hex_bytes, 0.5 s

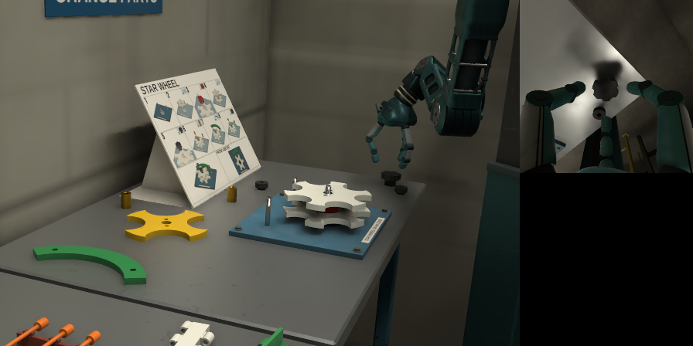R 370 414 1732, 0 100 0, 99 0 -15, 71, tips 0 -44 152, 38 22 152, -38 22 152. Base. Camera 485, 1 26 97, 100 -5 0

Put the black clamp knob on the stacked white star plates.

8057EE8A88167EF81E83B800800800800800800800800800800800800
